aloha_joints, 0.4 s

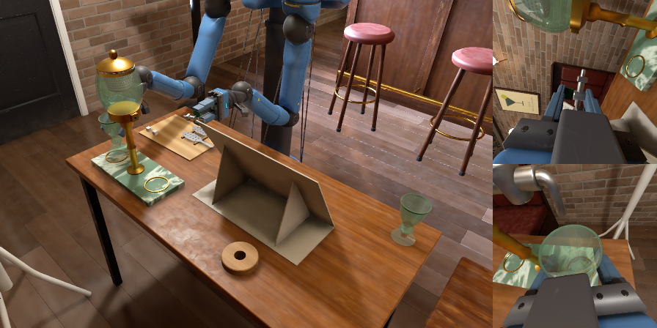R joints -12 29 96 4 -71 -4, 736 -65 867, 78 23 -58, 28 -96 0, 70. L joints -6 -3 136 -16 -44 -79, 574 205 965, 100 8 0, 0 1 -100, 38. Torso joints 477. Base. Camera 1250 1024 1551, -60 -54 -59, -68 73 2
[-0.108, -0.060, 2.381, -0.277, -0.770, -1.376, 0.40, -0.205, 0.515, 1.674, 0.068, -1.237, -0.065, 0.74, 0.477, 0.000, 0.000, 0.000]

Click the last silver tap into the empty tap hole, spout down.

[-0.108, -0.061, 2.381, -0.277, -0.769, -1.376, 0.28, -0.202, 0.518, 1.654, 0.070, -1.223, -0.069, 0.65, 0.477, 0.000, 0.000, 0.000]
